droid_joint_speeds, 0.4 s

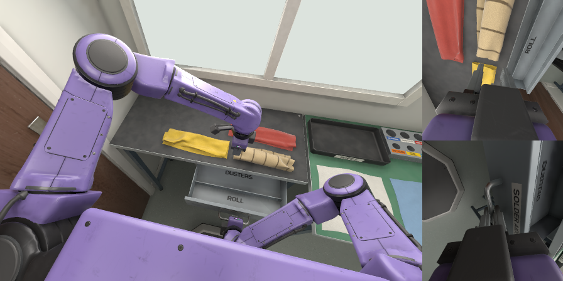R joints 59 16 47 120 -132 -109 77, 233 -53 710, 49 -2 -87, 87 0 49, 10. L joints 111 6 54 95 -58 -66 7, 464 -15 896, 10 1 -100, -100 1 -10, 40. Torso joints 776. Base. Head 12 58. Camera 118 14 1477, 52 11 -85, 21 -98 0

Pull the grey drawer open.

[-0.04, -0.01, -0.01, 0.06, 0.03, 0.02, 0.04, 0.93, 0.00, 0.00, 0.00, 0.00, 0.00, 0.00, 0.00, 0.57, 0.000, 0.000, 0.000, 0.000, 0.00, 0.00]
